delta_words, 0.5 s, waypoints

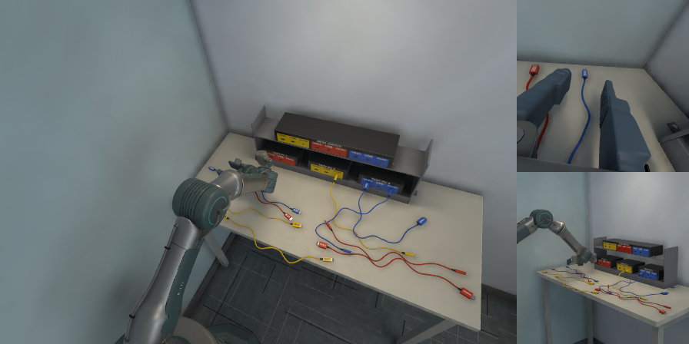R -239 885 779, -65 35 67, 73 3 69, 50. Base. Camera 945, -10 77 63, 99 13 0

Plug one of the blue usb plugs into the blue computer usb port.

R left 40 down 3 away 15 tipaway 2 ccw 5 B500500500
